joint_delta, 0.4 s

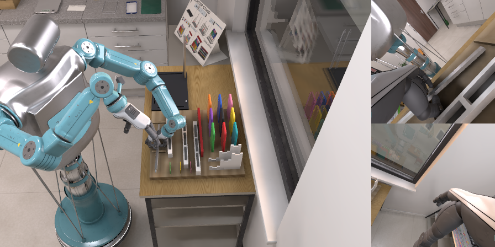R joints 105 14 -59 78 60 -106 53, 539 -73 580, 0 0 -100, 100 0 0, 96, tips 15 -12 123, 21 106 124, 4 106 125. L joints 50 39 -80 66 98 -83 -133, 353 265 30, 2 -5 -100, 89 46 0, 13, tips 17 -27 107, 18 -67 108, 6 -43 74. Torso joints 434. Base. Camera 1011 -653 1466, -31 59 -75, 88 47 0

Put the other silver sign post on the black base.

L500500500500500500500495t501499500i501509500m500500499 B500500500
